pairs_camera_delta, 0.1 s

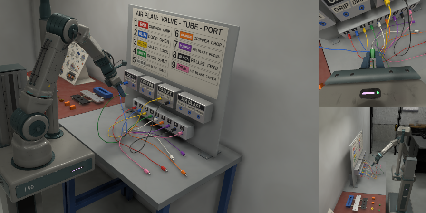R -198 -68 1612, 38 74 55, 43 38 -82, 15. Base. Camera 1686, 8 -91 -40

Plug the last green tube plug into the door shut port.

position x=-22 y=-23 z=+49 rotation rx=+1.2 ry=-6.7 rz=-3.2 grip=-14 | base forward=+0 left=+0 turn_left=+0.0
